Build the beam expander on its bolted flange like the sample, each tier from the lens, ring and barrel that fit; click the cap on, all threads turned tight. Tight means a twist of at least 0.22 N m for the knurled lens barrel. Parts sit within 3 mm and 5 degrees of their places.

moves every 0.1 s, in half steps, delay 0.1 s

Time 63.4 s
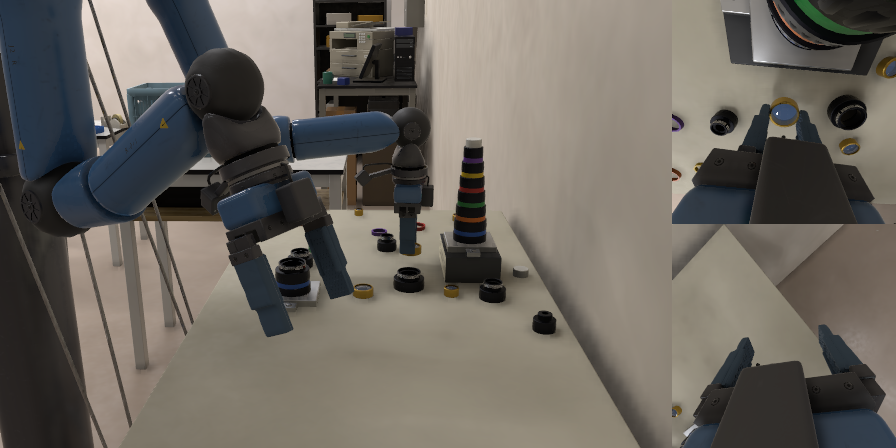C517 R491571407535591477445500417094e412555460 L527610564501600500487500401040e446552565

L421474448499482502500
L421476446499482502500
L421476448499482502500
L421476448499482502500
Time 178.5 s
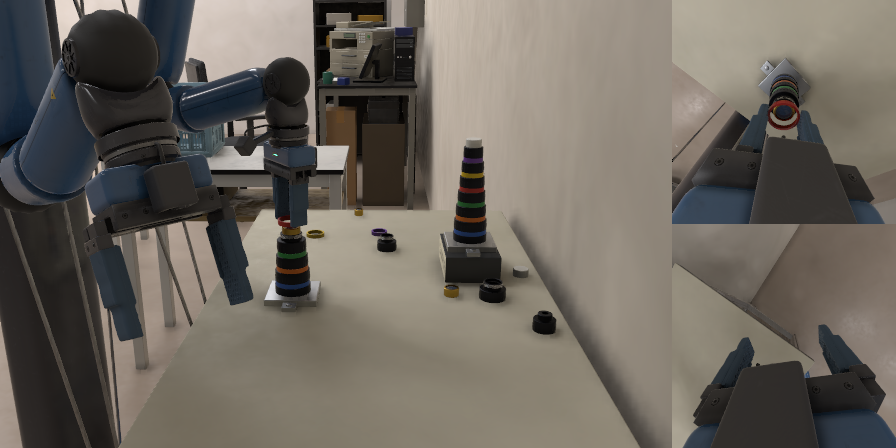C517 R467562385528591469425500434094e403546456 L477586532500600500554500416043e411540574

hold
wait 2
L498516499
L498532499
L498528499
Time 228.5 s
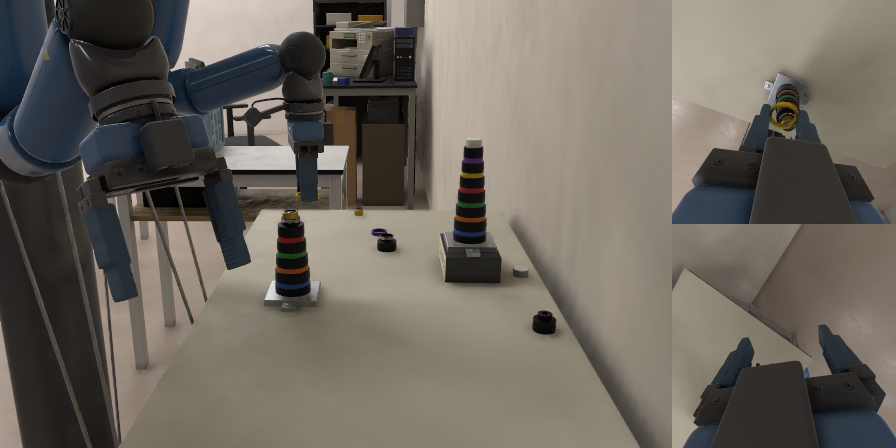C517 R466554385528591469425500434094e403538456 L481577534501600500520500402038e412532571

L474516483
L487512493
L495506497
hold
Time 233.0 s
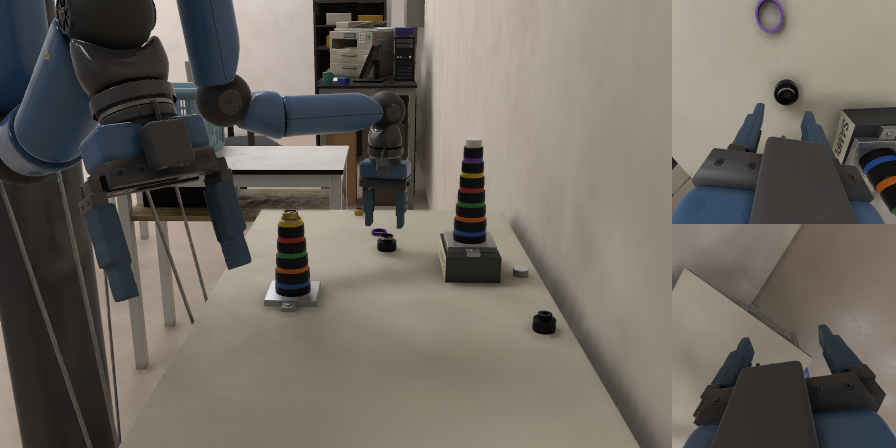C517 R467554385528591469425500434094e403538456 L522608591500600500596500472054e449537560

L503514513
hold
L500500500
hold
hold
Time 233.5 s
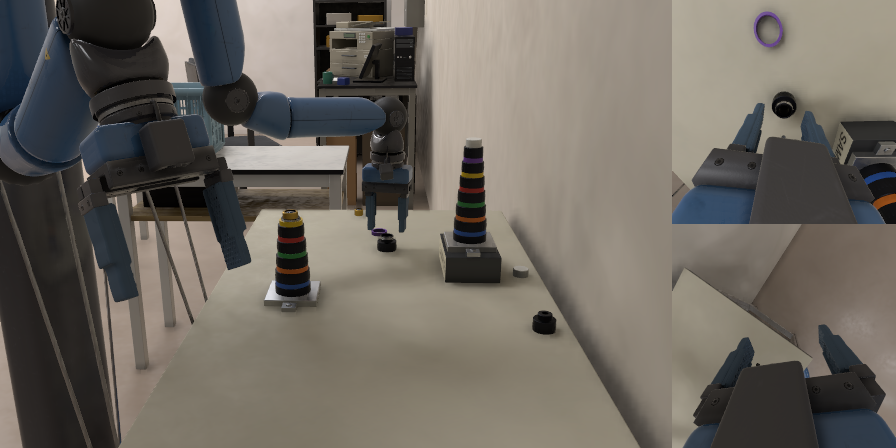C517 R467554385528591469425500434094e403538456 L522610592500600500596500472054e450537561

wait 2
L501514498
L501530498
L500536500
L500534500
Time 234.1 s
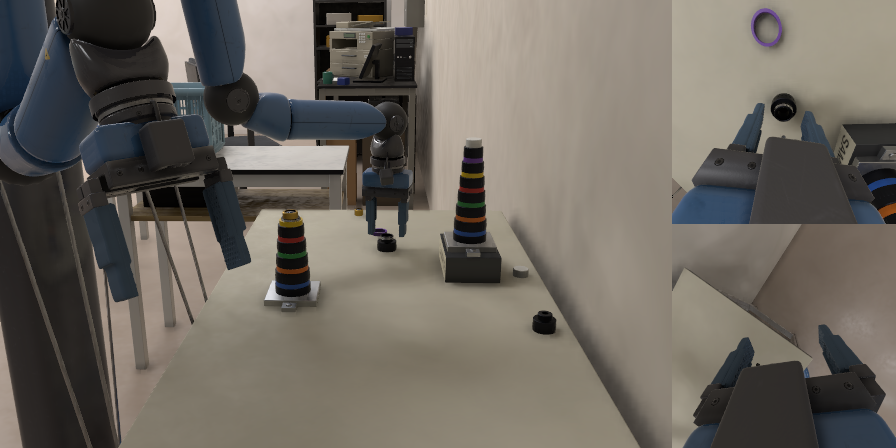C517 R466554385528591469425500434094e403538456 L523614592500600500596500472054e451537561

L500526500
L500516500
L500506500
hold
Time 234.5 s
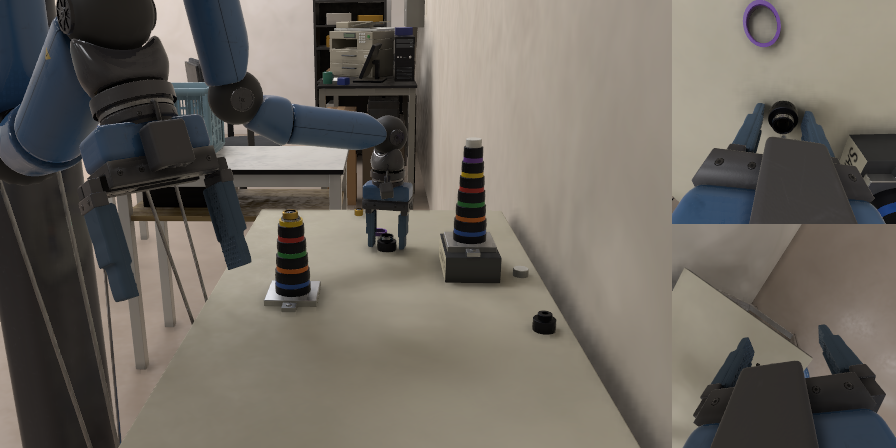C517 R467554385528591469425500434094e403538456 L522619592500600500596500472054e452537562

hold
L500500500500500500477
hold
hold
hold
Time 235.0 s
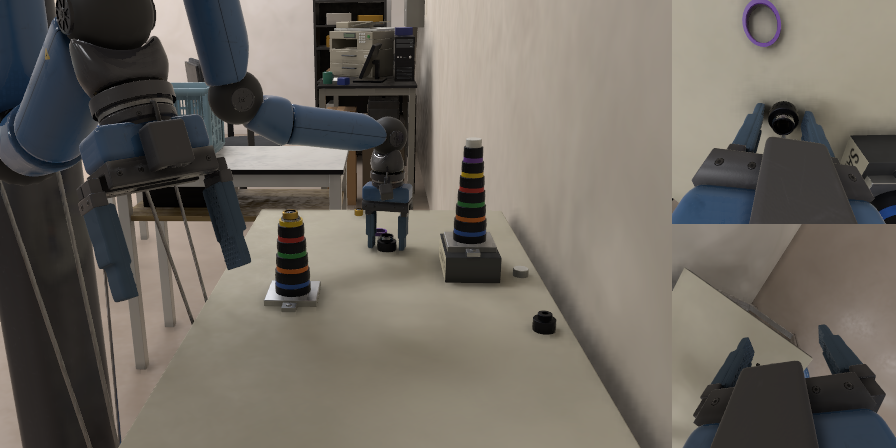C517 R467554385528591469425500434094e403538456 L522619592500600500596500472052e452537562

hold
hold
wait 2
L499482496500492500490
L495466488500484500500
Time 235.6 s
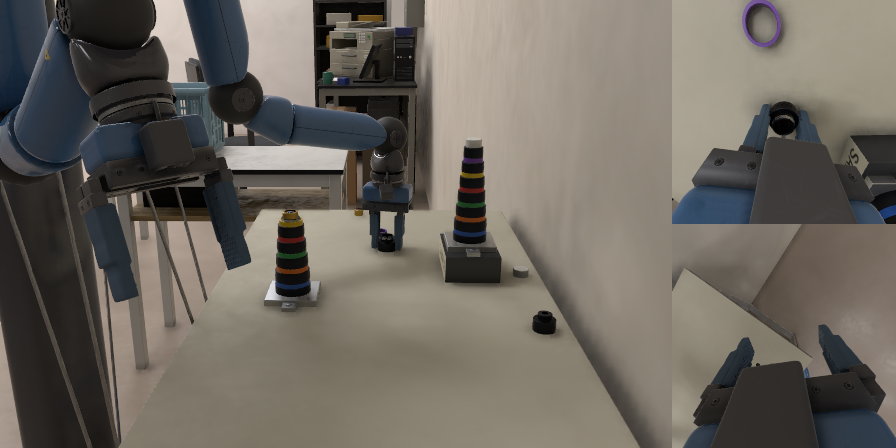C517 R467554385528591469425500434094e403538456 L522619592500600500596500473039e452537561

L488456468500476500500
L480450449500470500500
L474446435500468500500
L468448425498468499500
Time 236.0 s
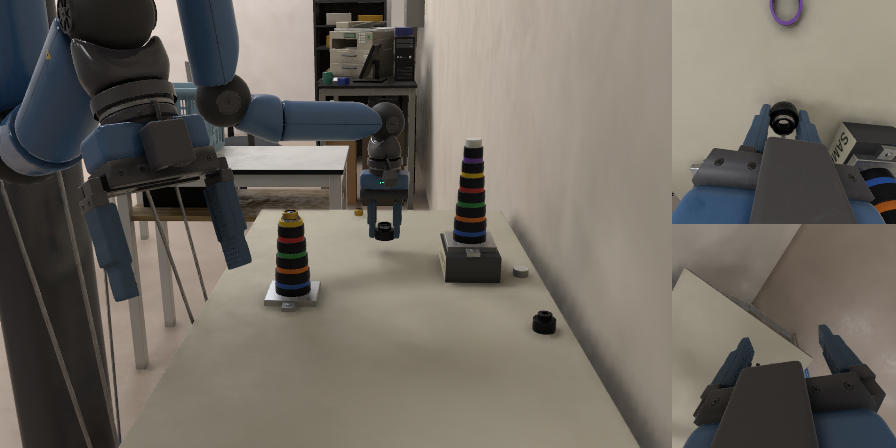C517 R467554385528591468425500434094e403538456 L519608584500600501600500493039e443538557

L463448422498466499500
L460448425498466501500
L457448427498468501500
L455448428499468502500
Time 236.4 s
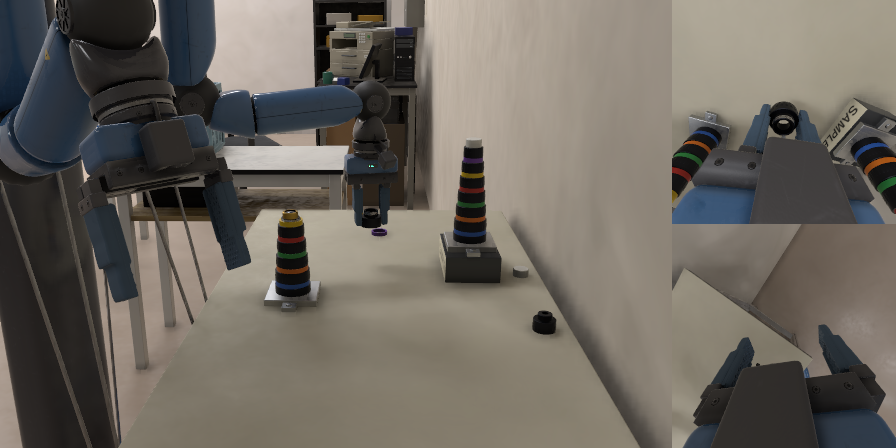C517 R467554385528591469425500434094e403538456 L511596567501600500598499518039e430537555

L452450430499466502500
L450450431498466499500
L445448434498466499500
L441450435499466502500
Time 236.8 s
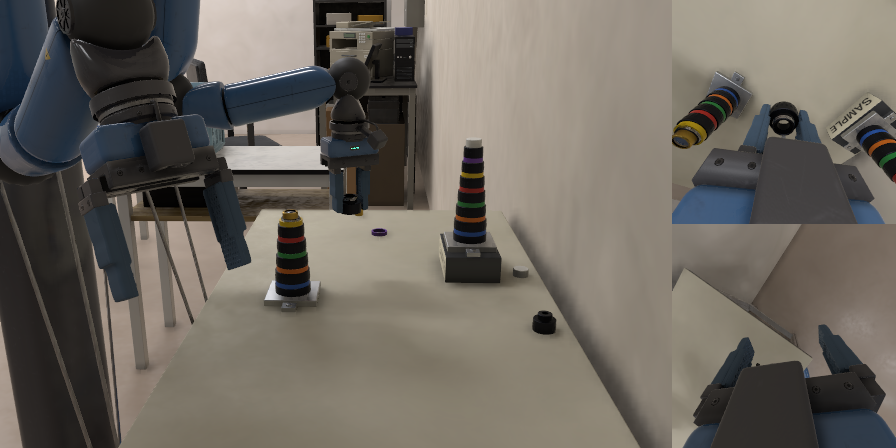C517 R467554385528591469425500434094e403538456 L500585552501600501591499542039e419535558

L436458436499468502500
L434468437498468501500
L437482442498470501500
L442498452498476501500
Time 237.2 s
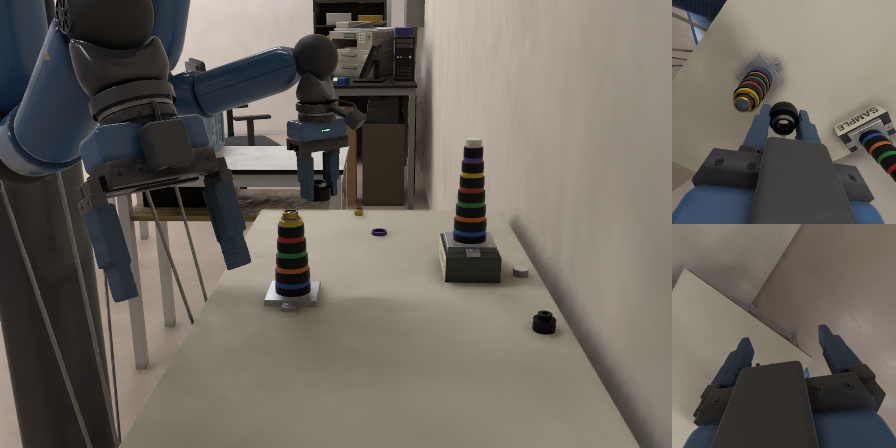C517 R467554385528591469425500434094e403538456 L486576538500600501577499564039e412533568

L457510466500486500500
L474516481500494500500
L488514491
hold
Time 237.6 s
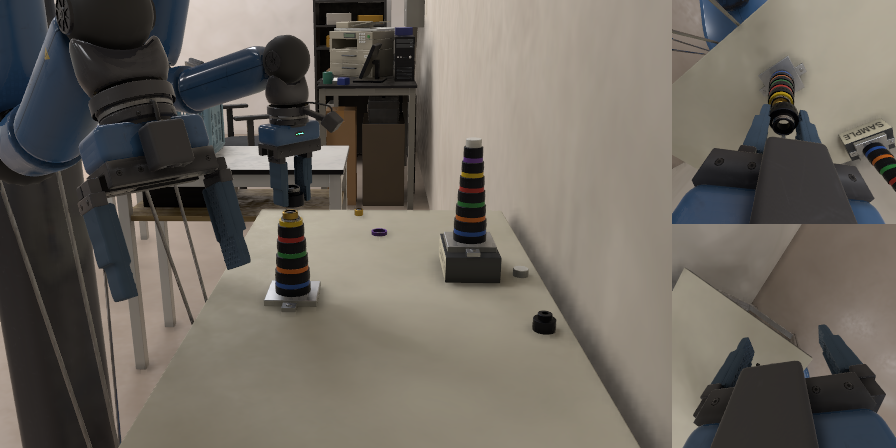C517 R466554385528591469425500434094e403538456 L477578532500600501571499570039e411531575

hold
hold
hold
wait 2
L500510500
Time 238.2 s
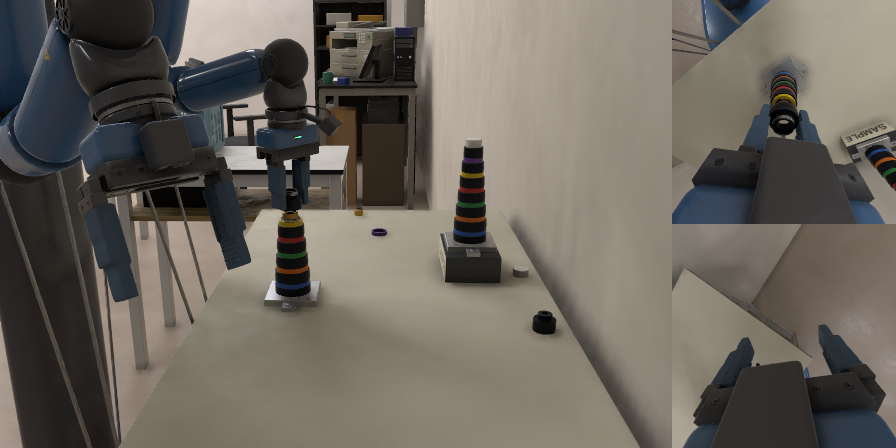C517 R467554385528591469425500434094e403538456 L477579531500600500571500570039e411531575

L500520500
L500518500
L500512500
L500508500
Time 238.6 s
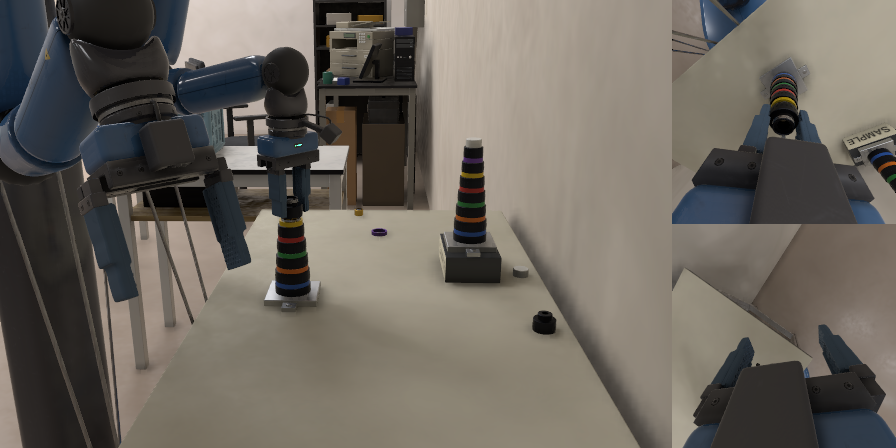C517 R467554385528591469425500434094e403538456 L477583531500600500571500570039e411531575

L498506499
hold
L500504500
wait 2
L500504500500546500500
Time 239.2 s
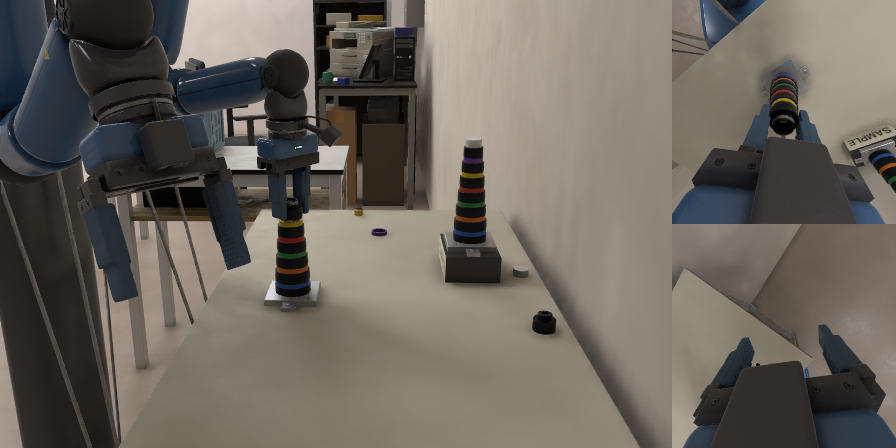C517 R466554385528591469425500434094e403538456 L477583531500600500571500570039e411531575

L500504500500592500500
L500504500500608500500
L500504500500610500500
L500504500500610500500
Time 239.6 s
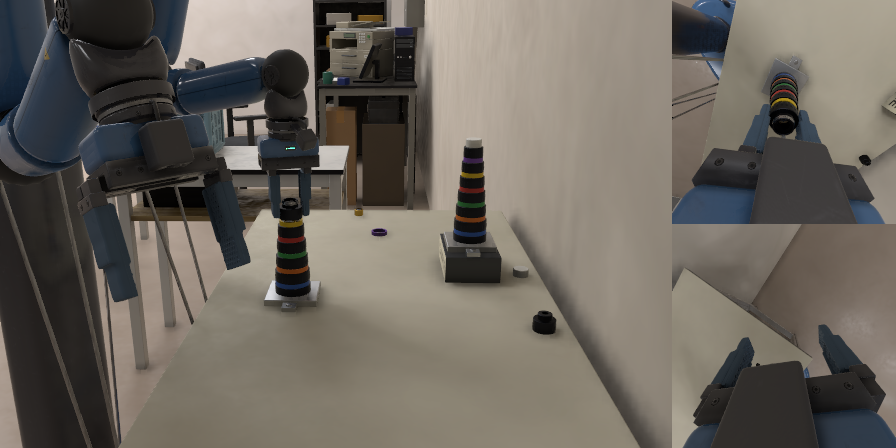C517 R466554385528591469425500434094e403538456 L477583531500600500600500502039e411531575

L500504500500610500500
L500504500500610500500
L500504500500610500500
L500504500500610500500
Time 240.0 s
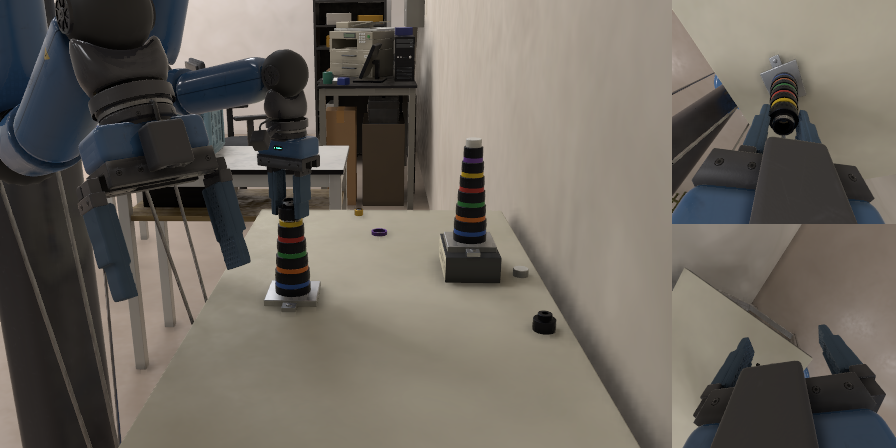C517 R466554385528591469425500434094e403538456 L477583531500600500569500427039e411531575

L500504500500610500500
L500502500500610500500
L500502500500610500500
L500502500500610500500
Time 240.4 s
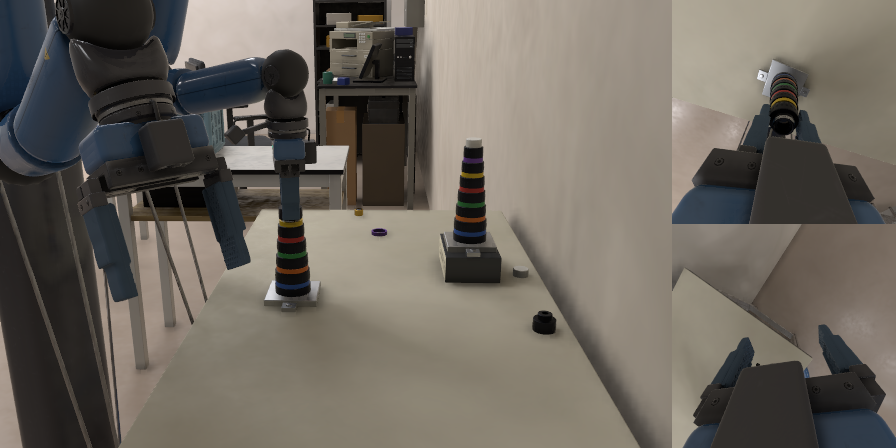C517 R466554385528591469425500434094e403538456 L477583531500600500492500400039e410531575

L500502500500610500500
L500502500500610500500
L500502500500610500500
L501502498500610500500
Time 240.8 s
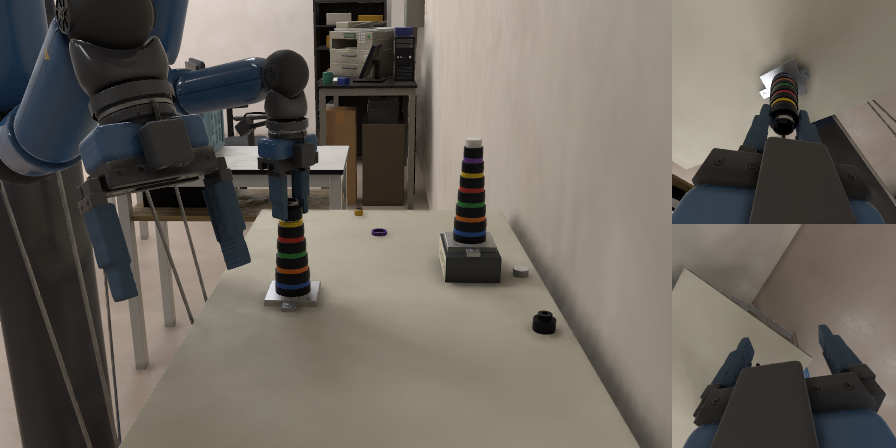C517 R466554385528591469425500434094e403538456 L477583531500600500420500440039e410531575

L501502498500610500500
L501502498500610500500
L501502498500610500500
L500502500500610500500
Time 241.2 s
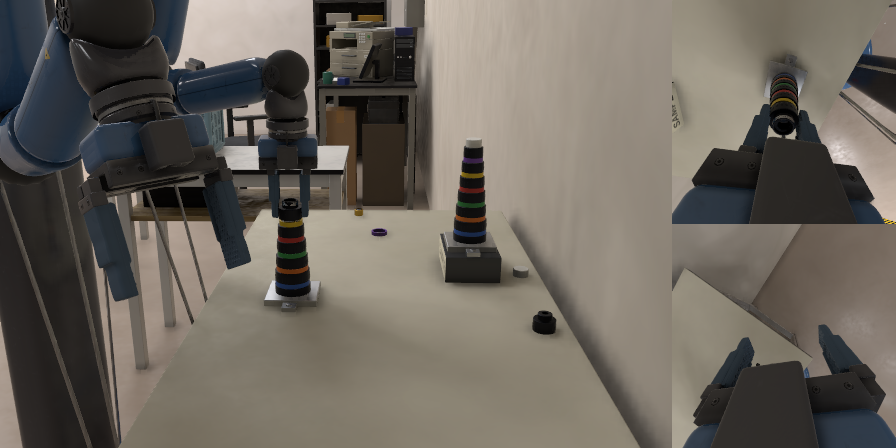C517 R466554385528591468425500434094e403538456 L477583531500600500402500519039e411531575

L500502500500610500500
L500502500500610500500
L500502500500610500500
L500502500500610500500
